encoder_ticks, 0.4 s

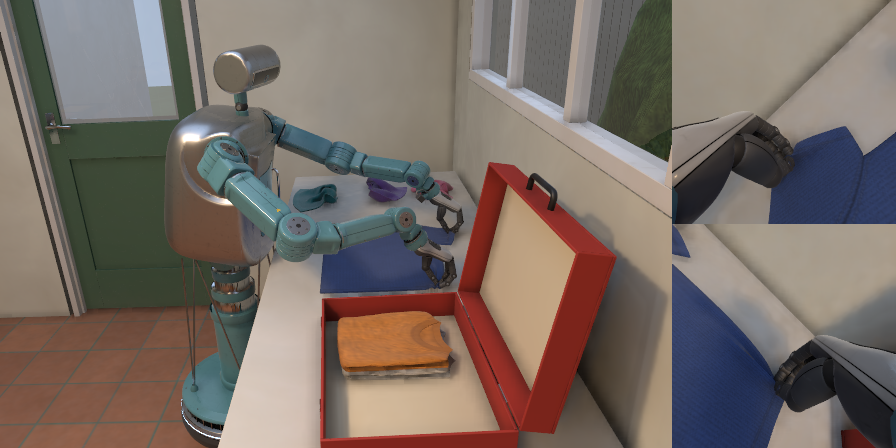R joints 64 37 -58 78 -139 59 -146, 652 -254 14, 0 0 -100, 100 7 0, 0, tips 16 46 119, 21 58 123, 4 57 122. L joints 74 2 -54 39 24 -59 40, 722 103 14, 0 0 -100, -100 -7 0, 0, tips 17 -46 119, 23 -58 123, 4 -56 122. Torso joints 239. Base. Camera 518 -1607 749, -9 92 -38, 100 8 -5
2781,2472,1385,2934,472,2720,383,0,16,46,119,21,58,123,4,57,122,2888,2068,1438,2496,2319,1382,2500,0,17,-46,119,23,-58,123,4,-56,122,239,0,0,2048

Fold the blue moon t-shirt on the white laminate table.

2777,2479,1385,2948,471,2723,389,0,19,68,109,20,39,116,5,49,120,2878,2078,1437,2524,2316,1368,2508,0,19,-67,109,20,-38,116,4,-48,120,239,0,0,2048
